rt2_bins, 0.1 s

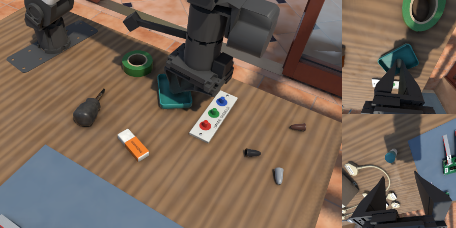R 399 -296 121, -6 -2 -100, 5 100 -2, 75. L 354 362 19, -3 0 -100, -8 100 0, 12. Camera 623 9 448, -40 52 -75, 76 64 3

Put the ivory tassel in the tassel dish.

0 128 128 128 128 128 128 0 128 128 127 128 128 128 169
